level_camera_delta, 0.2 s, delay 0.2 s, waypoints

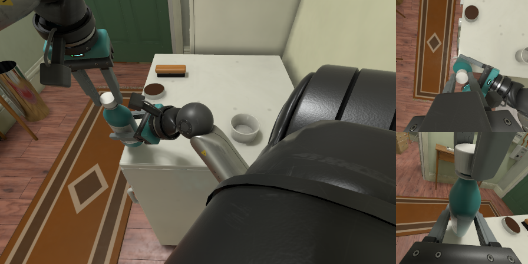R -191 381 357, -81 45 36, 29 -23 93, 47. L -177 266 324, -5 97 24, 99 1 17, 29. Camera 484, 0 75 66, 100 0 0

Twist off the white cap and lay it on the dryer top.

R500500500499500500490 L501500500502453487471
